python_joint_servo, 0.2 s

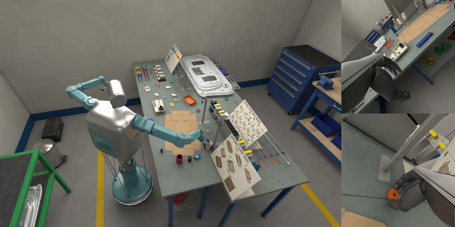R joints 28 74 -50 70 40 -56 94, 374 -694 15, 0 -1 -100, 19 -98 1, 28, tips 15 24 124, 24 68 125, 6 67 125. L joints 92 85 -86 115 106 -57 -27, 411 335 246, 1 -1 -100, -62 78 -1, 56, tips 15 -12 124, 24 -82 125, 7 -83 125. Torso joints 382. Base. Camera -728 -860 1466, 65 33 -69, 45 -89 0
right.servo_j([0.489, 1.296, -0.881, 1.214, 0.702, -0.969, 1.635])
right.gripper.move(0.028)
right.move_thumb(0.015, 0.024, 0.124)
right.move_index(0.024, 0.068, 0.125)
right.move_middle(0.006, 0.067, 0.125)
left.servo_j([1.610, 1.487, -1.504, 1.999, 1.856, -1.001, -0.464])
left.gripper.move(0.056)
left.move_thumb(0.015, -0.012, 0.124)
left.move_index(0.024, -0.082, 0.125)
left.move_middle(0.007, -0.083, 0.125)
torso.move(0.382)
base.move(0.000, 0.000, 0.000)

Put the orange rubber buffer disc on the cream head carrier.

right.servo_j([0.489, 1.308, -0.878, 1.232, 0.703, -0.981, 1.638])
right.gripper.move(0.013)
right.move_thumb(0.016, 0.031, 0.123)
right.move_index(0.024, 0.065, 0.125)
right.move_middle(0.006, 0.064, 0.124)
left.move_thumb(0.015, -0.011, 0.124)
